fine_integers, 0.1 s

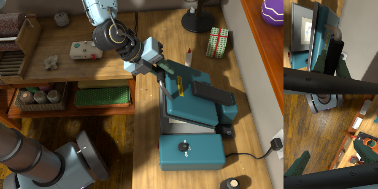R 356 12 1338, 0 0 -100, 0 100 0, 110. L 281 618 1060, 36 55 -75, 41 63 66, 23. Camera 618 375 1591, -50 22 -84, 54 84 -10
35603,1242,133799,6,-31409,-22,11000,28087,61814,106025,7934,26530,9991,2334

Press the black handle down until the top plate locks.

35628,1283,133795,5,-31411,-17,11000,26613,59632,102182,8064,27024,9019,0
